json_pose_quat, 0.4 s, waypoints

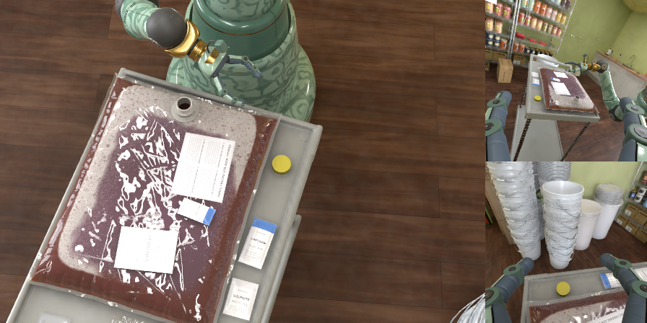R 344 -368 1027, 92 18 -36, 23 -96 13, 54, tips 0 -32 96, 0 32 97. L 341 69 1147, 10 -99 -7, -94 -12 32, 83, tips 0 50 96, 0 -49 97. Camera 721 -816 2097, -25 29 -92, 76 65 0
{"right": {"position": [0.344, -0.368, 1.027], "rotation": [0.015, -0.813, -0.134, -0.567], "gripper": 0.054, "thumb": [0.000, -0.032, 0.096], "index": [0.000, 0.032, 0.097]}, "left": {"position": [0.341, 0.069, 1.147], "rotation": [0.533, 0.614, -0.398, 0.425], "gripper": 0.083, "thumb": [0.000, 0.050, 0.096], "index": [0.000, -0.049, 0.097]}}

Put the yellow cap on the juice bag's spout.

{"right": {"position": [0.381, -0.365, 0.978], "rotation": [0.021, -0.884, -0.144, -0.444], "gripper": 0.042, "thumb": [0.000, -0.027, 0.096], "index": [0.000, 0.022, 0.096]}}
